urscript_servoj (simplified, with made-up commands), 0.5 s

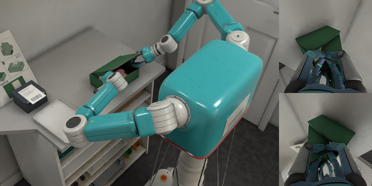R joints 90 56 -104 125 -163 44 165, 483 -95 95, 64 47 -61, -72 65 -26, 10, tips 0 -10 119, 10 0 120, 0 13 124, -12 0 122. L joints 56 49 -63 125 -154 63 128, 490 93 99, 69 -40 -60, 67 67 32, 4, tips 0 8 119, 8 0 120, 0 -9 121, -8 0 121. Torso joints 471. Base. Camera -355 917 1164, 44 -56 -70, -77 -64 3
right: servoj([1.5675, 0.9733, -1.8133, 2.1827, -2.8393, 0.7606, 2.8772])
right: rq_move(235)
right: set_thumb([0.000, -0.010, 0.119])
right: set_index([0.010, 0.000, 0.120])
right: set_middle([0.000, 0.013, 0.124])
right: set_ring([-0.012, 0.000, 0.122])
left: servoj([0.9815, 0.8637, -1.1069, 2.1757, -2.6832, 1.1020, 2.2392])
left: rq_move(247)
left: set_thumb([0.000, 0.008, 0.119])
left: set_index([0.008, 0.000, 0.120])
left: set_middle([0.000, -0.009, 0.121])
left: set_ring([-0.008, 0.000, 0.121])
set_torso([0.471])
set_base([0.000, 0.000, 0.0000])

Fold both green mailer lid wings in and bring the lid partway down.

right: servoj([1.4462, 1.0375, -1.6655, 2.3327, -2.7927, 0.8879, 2.7610])
right: rq_move(185)
right: set_thumb([0.000, -0.023, 0.123])
right: set_index([0.023, 0.000, 0.123])
right: set_middle([0.000, 0.023, 0.123])
right: set_ring([-0.029, 0.000, 0.123])
left: servoj([0.9863, 0.8454, -1.1220, 2.1739, -2.7063, 1.1367, 2.2419])
left: rq_move(255)
left: set_thumb([-0.001, -0.002, 0.115])
left: set_index([-0.020, -0.006, 0.098])
left: set_middle([-0.002, 0.026, 0.077])
left: set_ring([0.027, -0.004, 0.080])
set_torso([0.473])
set_base([0.000, 0.000, -0.0002])
